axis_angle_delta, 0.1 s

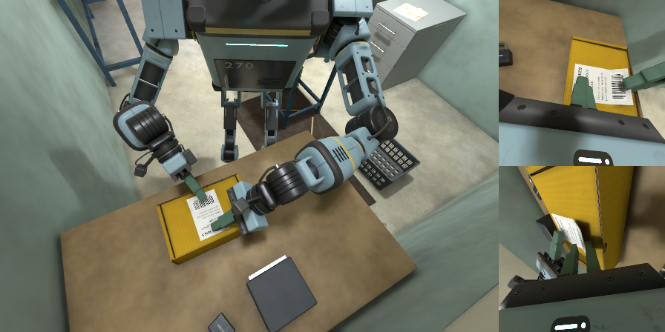R 542 -142 94, 55 54 -63, -60 -27 -75, 14. L 623 -93 89, 27 -74 -61, -94 -35 1, 0. Base. Camera 762 -27 638, -49 2 -87, 0 100 2

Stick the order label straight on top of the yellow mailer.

right position: -1.2 -0.6 0.4; rotation: -0.39 0.92 0.00 0.5
left position: 0.0 0.1 -0.4; rotation: 0.78 0.62 0.04 0.5; gripper: 0.1
